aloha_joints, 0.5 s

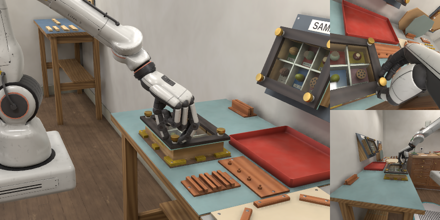R joints 14 -15 141 -47 30 50, 468 -143 92, 0 -1 -100, 76 -64 0, 29, tips 21 42 177, 34 92 178, 9 93 178, -14 57 94, -30 55 84. Torso joints 469. Base. Camera 14 -1145 555, 37 87 -33, 92 -39 1
[0.241, -0.266, 2.459, -0.816, 0.515, 0.877, 0.22, 0.021, 0.042, 0.177, 0.034, 0.092, 0.178, 0.009, 0.093, 0.178, -0.014, 0.057, 0.094, -0.030, 0.055, 0.084, 0.469, 0.000, 0.000, 0.000]

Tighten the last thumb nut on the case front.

[0.206, -0.249, 2.450, -0.912, 0.581, 1.024, 0.13, 0.022, 0.050, 0.176, 0.034, 0.085, 0.178, 0.009, 0.087, 0.178, -0.014, 0.057, 0.093, -0.030, 0.055, 0.084, 0.469, 0.000, 0.000, 0.000]
